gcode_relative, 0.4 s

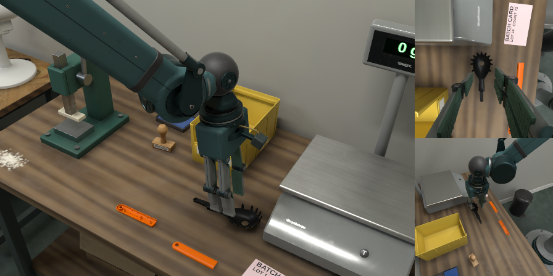R 824 254 80, 9 -10 -99, -72 -70 0, 60. Camera 605 -470 825, 18 77 -61, 97 -22 0

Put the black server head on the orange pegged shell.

G91 G1 X-2.7 Y3.5 Z-0.6 A1.3 B1.3 C0.0 S59.9
